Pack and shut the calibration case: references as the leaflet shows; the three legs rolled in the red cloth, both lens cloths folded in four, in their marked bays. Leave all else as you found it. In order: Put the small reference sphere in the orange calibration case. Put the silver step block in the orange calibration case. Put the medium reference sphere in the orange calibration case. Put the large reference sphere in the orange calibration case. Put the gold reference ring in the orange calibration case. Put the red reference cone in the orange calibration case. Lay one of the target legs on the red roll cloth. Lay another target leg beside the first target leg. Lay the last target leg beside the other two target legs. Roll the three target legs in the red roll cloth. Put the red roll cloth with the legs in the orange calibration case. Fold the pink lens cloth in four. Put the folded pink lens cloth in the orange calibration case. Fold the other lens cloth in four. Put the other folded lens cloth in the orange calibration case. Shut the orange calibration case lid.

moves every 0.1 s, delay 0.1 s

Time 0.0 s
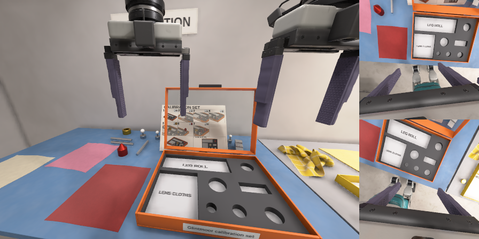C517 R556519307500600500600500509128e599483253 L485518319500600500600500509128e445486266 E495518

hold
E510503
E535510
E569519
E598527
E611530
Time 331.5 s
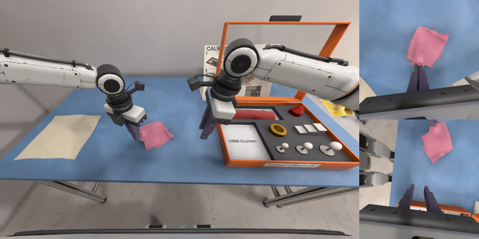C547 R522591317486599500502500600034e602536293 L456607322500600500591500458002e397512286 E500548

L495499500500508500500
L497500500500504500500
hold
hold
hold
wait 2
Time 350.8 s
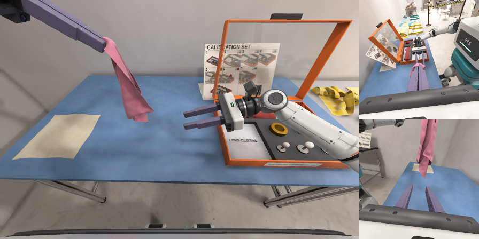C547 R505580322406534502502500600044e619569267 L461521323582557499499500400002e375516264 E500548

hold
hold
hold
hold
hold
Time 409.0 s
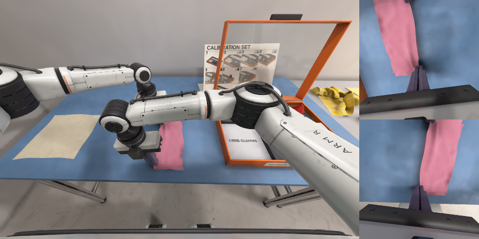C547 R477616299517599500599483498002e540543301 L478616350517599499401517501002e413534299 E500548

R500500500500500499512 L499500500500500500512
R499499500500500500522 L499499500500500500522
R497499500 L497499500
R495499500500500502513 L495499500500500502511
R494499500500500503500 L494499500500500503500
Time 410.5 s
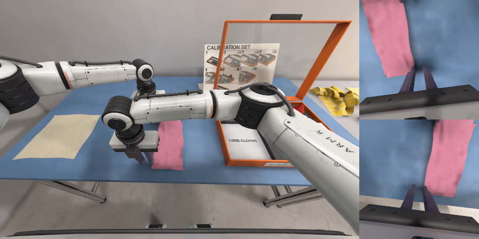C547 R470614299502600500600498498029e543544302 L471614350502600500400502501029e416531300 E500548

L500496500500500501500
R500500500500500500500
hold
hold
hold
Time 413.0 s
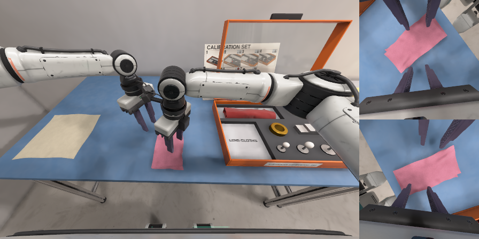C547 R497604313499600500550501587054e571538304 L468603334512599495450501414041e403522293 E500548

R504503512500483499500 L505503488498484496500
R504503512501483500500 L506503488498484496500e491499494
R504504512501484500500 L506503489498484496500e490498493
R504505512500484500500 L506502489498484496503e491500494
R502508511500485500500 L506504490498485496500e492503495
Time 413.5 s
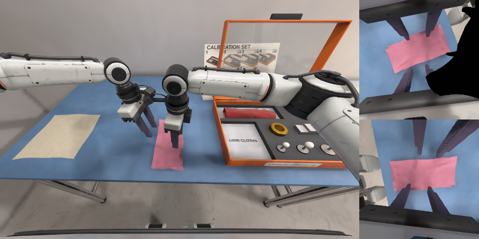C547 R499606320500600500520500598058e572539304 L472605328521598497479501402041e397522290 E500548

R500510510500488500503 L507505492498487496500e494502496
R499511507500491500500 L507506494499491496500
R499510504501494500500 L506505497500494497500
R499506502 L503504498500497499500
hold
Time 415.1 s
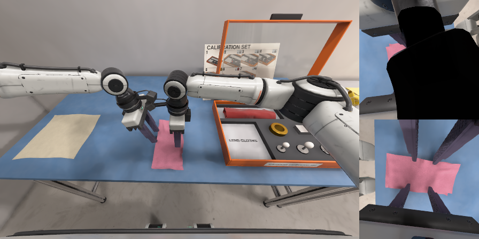C547 R499612324500600500502500600061e571542304 L475608325527596500498500400044e394524288 E500548

R499510501
R500508500
R500507500
R500506500
hold
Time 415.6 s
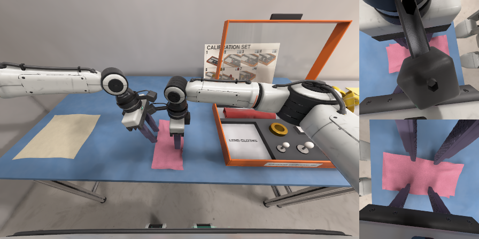C547 R499617324500600500502500600061e571544304 L475608325527596500498500400044e394524288 E500548

R500501500500500500497
hold
hold
R500501500500500500496
hold
R500501500500500500503
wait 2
R500501500500500500496
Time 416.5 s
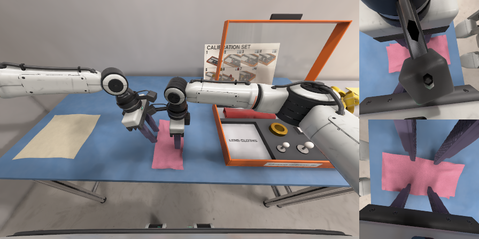C547 R499617324500600500502500600057e571545304 L475608325527596500498500400044e394524288 E500548

hold
hold
hold
hold
hold
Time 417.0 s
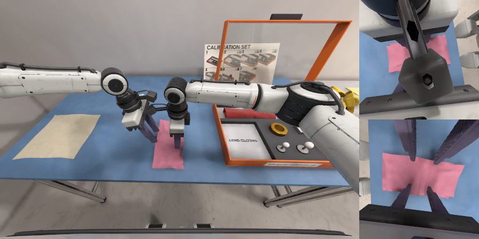C547 R499617324500600500502500600053e571545304 L475608325527596500498500400044e394524288 E500548

R500501500500500501493
hold
R500501500500500500500
R500501500500500500493
hold
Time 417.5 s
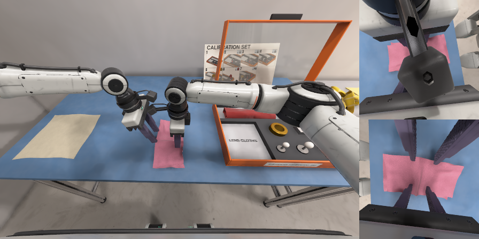C547 R499617324500600500502500600046e571545304 L475608325527596500498500400044e394524288 E500548

hold
R500501500500500500493
hold
hold
hold
R500501500500500500496
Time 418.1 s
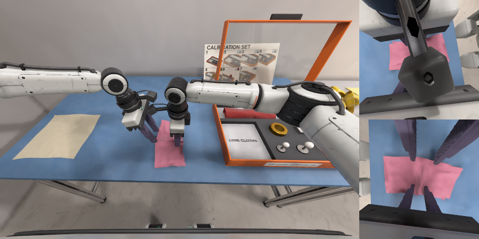C547 R499617324500600500502500600032e571545304 L475608325527596500498500400044e394524288 E500548

hold
hold
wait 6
L501501500500499500503
L503503500500499500507
L505505500
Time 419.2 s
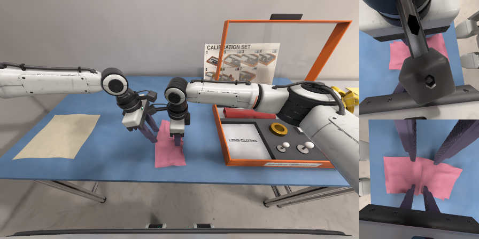C547 R499617324500600500502500600028e571545304 L476608325527596500499500400044e394524288 E500548

L506506501500501500512
L506507501
L506508500
L505509499
L504510500
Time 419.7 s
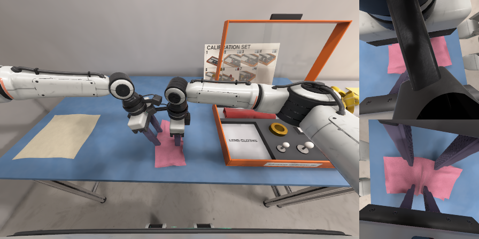C547 R499617324500600500502500600028e571545304 L479612325527596499498500400056e397525290 E500548

L502510501
L500509500
L500507500
L500505500
L500503500
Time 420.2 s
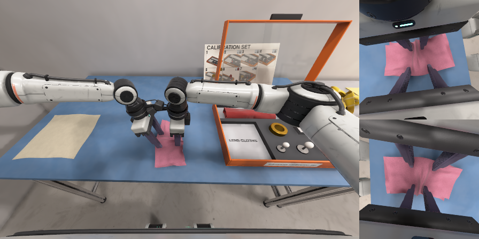C547 R499617324500600500502500600028e571545304 L480616325527596499498500400056e398528291 E500548

hold
hold
L500501500500500500493
hold
hold
L500501500500500500504
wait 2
L500501500500500500492
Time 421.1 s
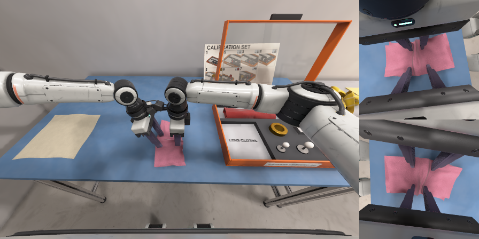C547 R499617324500600500502500600028e571545304 L480616325527596500498500400050e398528291 E500548

hold
hold
hold
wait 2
L500501500500500500493
hold
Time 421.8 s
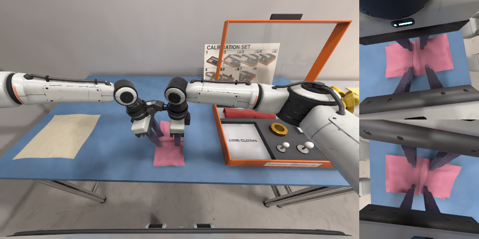C547 R499617324500600500502500600028e571545304 L480616325527596500498500400035e398528291 E500548

hold
hold
L500501500500500500492
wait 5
R500501500500500500493 L500502501500500500493
hold
R500501500500500500493
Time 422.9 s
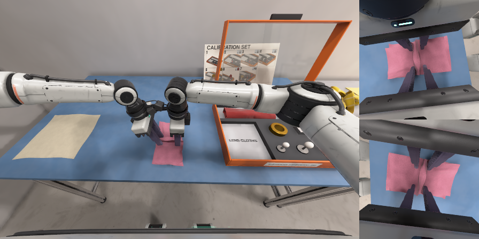C547 R499617324500600500502500600028e571545304 L480616325528596500499500400027e398528291 E500548

hold
hold
hold
R500501500500500500492 L499502500500500500493
hold
hold
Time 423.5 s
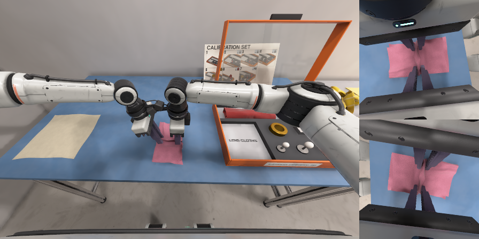C547 R499617324500600500502500600013e571545304 L480616325528596500499500400014e398528291 E500548

hold
R500502500500500500495 L500502500500500500495
hold
L499502500500500500497
hold
L499502500499500501505
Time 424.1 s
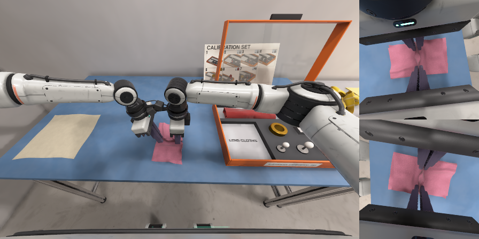C547 R499617324500600501502499600007e571545304 L480616325528596500499500400003e398528291 E500548

R500502501499500500495 L499502500499500501495
L499502500500500500500
hold
hold
hold
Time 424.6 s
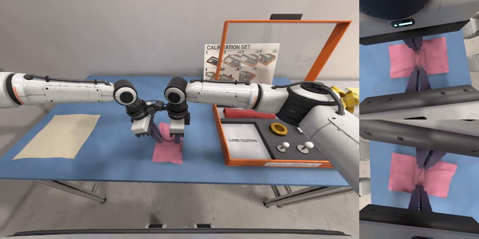C547 R499617324500600500501500600004e571545304 L480616325528596500499500400003e398528291 E500548

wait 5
R500499500 L500499500
R500495500 L500495500
R501490501 L500490500e500492499
R500486500 L500486500
R500484500 L500484500
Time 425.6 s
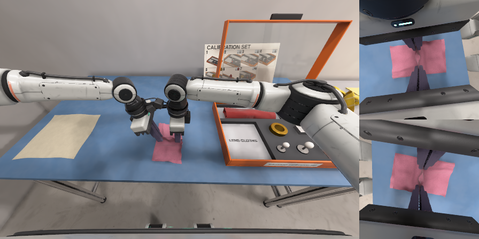C547 R499614324500600500501500600004e571544304 L480614325528596500499500400002e398527291 E500548

R500483500 L499483500
R500482500e500487501 L500482500
R501482500 L500482500
R501484500 L500483500
R500486500 L500486499
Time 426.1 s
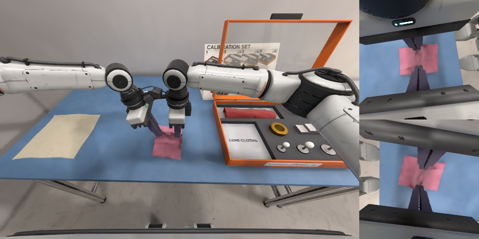C547 R499604324500600500501500600004e571538304 L480604325528596500499500400002e397523290 E500548

R500489500 L500489500
R500492501 L500492500e501493499
hold
R500499500 L500499500
hold
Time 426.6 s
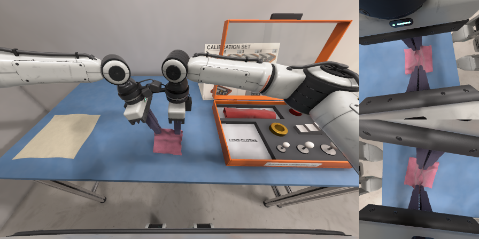C547 R499600324500600500501500600004e571535304 L480599325528596500499500400002e397520289 E500548

hold
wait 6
Le498510501
Le497520502
Le496522501
Le497524501
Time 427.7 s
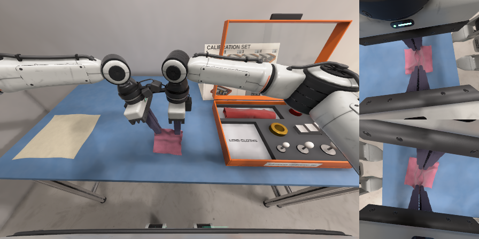C547 R499600324500600500501500600004e571535304 L480599325528596500499500400002e396524289 E500548

Le498525501
Le499524501
R500496500 L500496500
R501490500501500500500 L500490501
R501481501 L501481501501500500500
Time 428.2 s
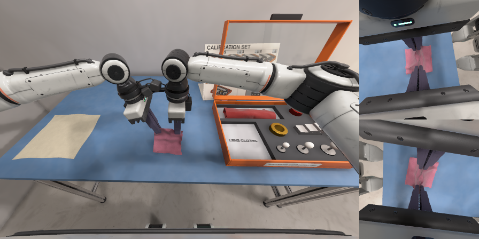C547 R499599324500600500501500600004e571535304 L480598325528596500499500400002e395535289 E500548

R502475501502500500500 L501476500502500500500
R503471502502500499500 L503471501
R505469502502500499500 L505468502501500500500
R513471504502500500500 L512471504502500500500
R522476506503500500500 L521477505503500499500
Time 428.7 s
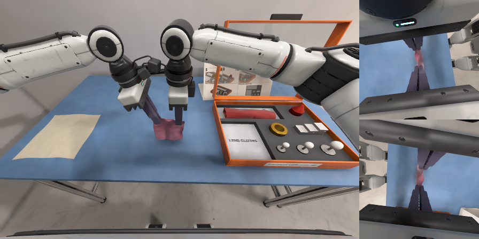C547 R501584325500600504501496600004e572528304 L482583326528596503499503400002e396529290 E500548

R528483507503500500500 L528483507503500498500
R531488508503500499500e527492492 L531486509504501497500
R532492509503500499500 L532491510504500498500
R533494510 L533495510503500498500
R534497511502500500500 L533497510503500498500e525495510
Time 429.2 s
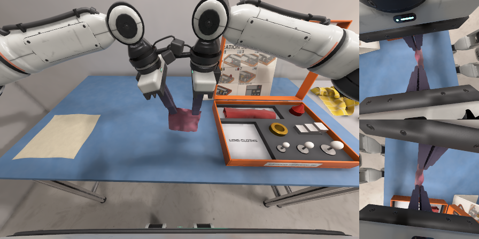C547 R517576330500600509501491600004e585524300 L498575330531595508499509400002e407525296 E500548

R533499511503500500500 L533498511503500498500e526494509
R533499510503500499500 L533498511503500498500
R533498511503500499500 L533498511503500498500
R533499511 L533499511503500498500
R533499511502501500500 L533499511503500497500
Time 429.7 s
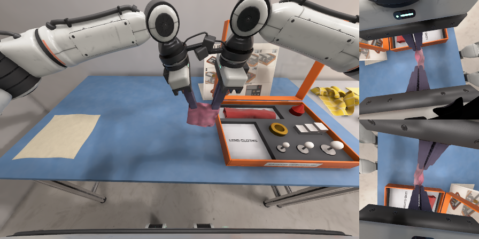C547 R535575336500599514501486599004e599525294 L516574336534593512499514401002e422523301 E500548

R534499511503501500500 L533499511503501497500
R534500510503500499500e520499485 L532499510503501498500
R534501510503500499500 L533500510503500498500
R534500510 L533500510503500498500e528498500
R534501509502500500500 L533501509503500498500
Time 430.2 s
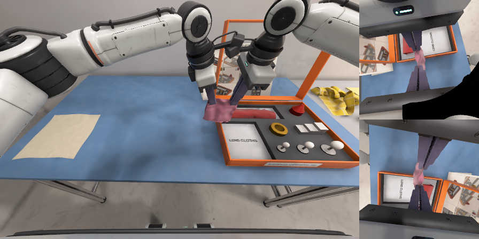C547 R554575341500598519501481598004e611526286 L535574342538591516498518402002e439524303 E500548

R534502508503500500500 L533502509503500499500
R534503507 L533503509503500499500
R534504507502501499500 L533503508503500498500
R531503507502501499500 L530502508
R529502507502500499500 L527502507502500499500
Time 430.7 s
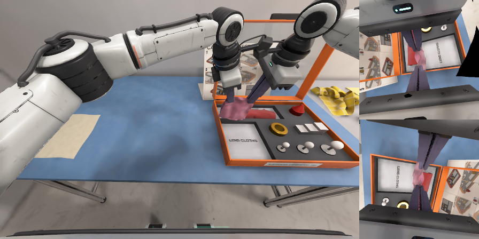C547 R572576345500598522502478598004e620529277 L553575346540590519498522402002e457525302 E500548

R523502505 L522502505502500499500
R517502503 L516502504502500499500
R509501502 L508501503
R503501501501500500500 L502500502
hold
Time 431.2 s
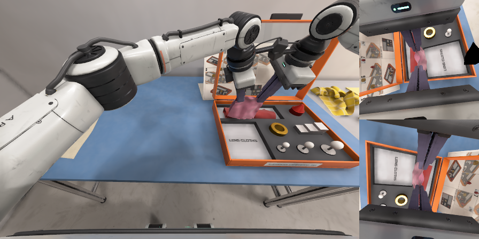C547 R581577347500597523501477597004e624530273 L562576348541589521499524403002e469526298 E500548

hold
hold
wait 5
R501503499 L499502500
R501506498 L499506499
R501510498 L500510497e494501501
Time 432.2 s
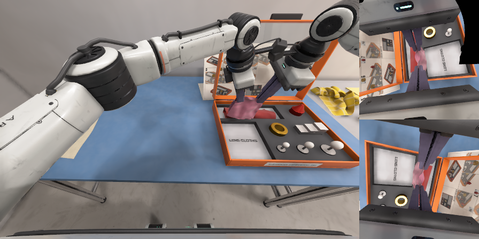C547 R581577347500597524501476597004e624531272 L562577348541589521499524403002e469526298 E500548

R501513497 L500512496
R500515495 L499514495
R500516494 L499516494
R500516493e504502494 L499516493
R501516491 L499515491
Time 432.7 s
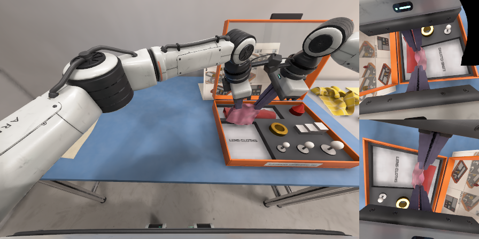C547 R581585345500597524501476597004e626533270 L562585345541589521499524403002e467529299 E500548

R501513489 L499513489
R500511487501500500500 L499511487501500500500
R500510486 L499509486
R500509485501501499500 L499509485501500500500
R500509485501500499500 L500509485501500500500
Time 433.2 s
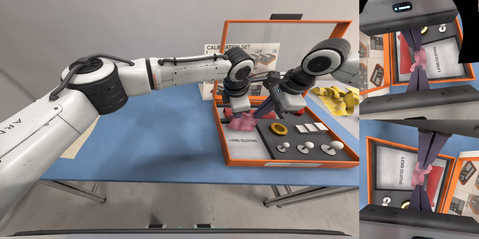C547 R581592338500597525501475597004e629535265 L562591339541588523499525403002e463532301 E500548

R501510485502500500500 L500509485501500500500
R500510485 L499510486501500500500
R500510486501500500500 L499510486501500500500
R500511487501500500500 L499510487501500500500
R500511487501500500500 L499511487502500500500
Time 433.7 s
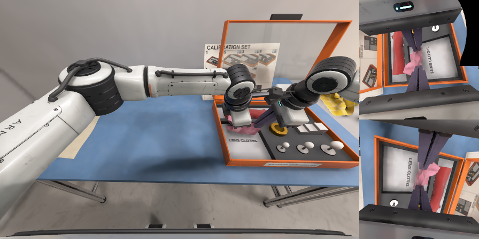C547 R581597330500596528501472596004e633537258 L562597331541588525499528404002e460533302 E500548

R501511487502500500500 L500511486e499498500
R500512487e505500488 L500511487501500500500e500497500
R500512487501500499500 L500511487502501500500e501501500
R500512488502500500500 L499512488e500505501
R500513488502500500500e504501487 L499512488501500500500
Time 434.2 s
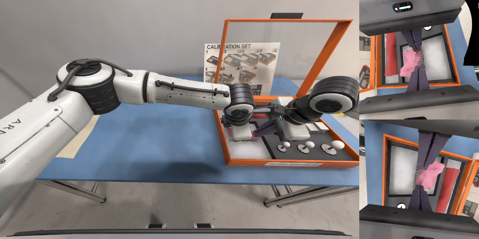C547 R581603323500595531501469595004e635537251 L562603323541587528498531405002e460532302 E500548

R501512489 L499512488502500500500
R501512489501500500500 L500512488
R501509491502500500500 L500508490501500500500
R500507492 L499507492501500501500
R500505495 L499506495e502497500
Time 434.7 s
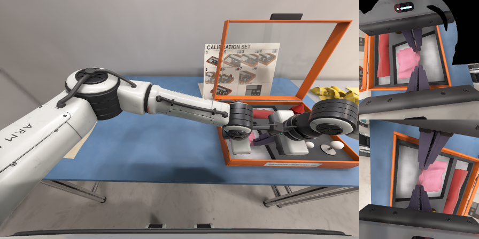C547 R581610317500594534501466594004e637538245 L562609318541586530499533406002e460536302 E500548

R500503498 Le502496500
L500500499
hold
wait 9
R502500498 L500501498
R503500496 L501501496
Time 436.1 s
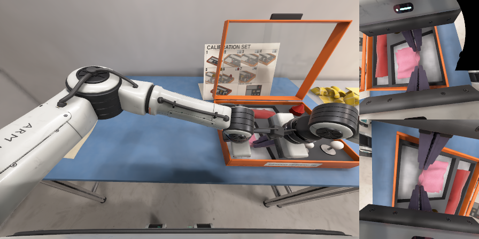C547 R581611316500594534501466594004e637539244 L562610317541586530498534406002e461535302 E500548

R503500495 L502500495
R503501496500501499511 L502500495501500500511
R502500497 L501499497500500499500
R501499498498500500521 L500499498498500500521
R500499497497500500500 L500498497496500500500
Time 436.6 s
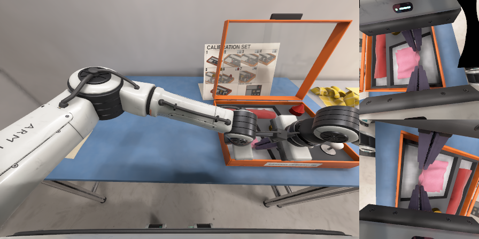C547 R582611314500594533502467594004e637538242 L563610314541586530499533406002e462536301 E500548

R500499496496500500520 L500498495496500500521
R499499495495500500500 L500499495496500500500
R500500495495500500500 L500500495495500500500
R500501497496500500500 L500501497495500500500
R500501498496500500500 L500501498496500500500
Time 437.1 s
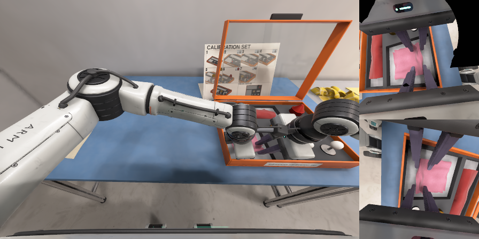C547 R582610311500597525502475597026e637538244 L563610312541588522499525403026e461536301 E500548

R500501497495500500500 L500501498496500500500
R500501495495500500500 L500501496495500500500
R500501495496500500500 L500500495495500500500
R500499496496500500500 L500499496496500500500
R499493497 L500493497
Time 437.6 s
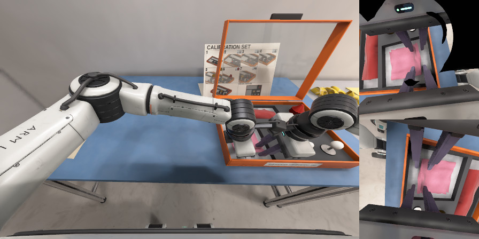C547 R582611309500598517502483598026e636538246 L563610310541590515499517401026e461538302 E500548

R500486499 L500486500
R500480502 L500480502
R500477505 L499477505
R498475509 L498475508
R495474511 L496474510
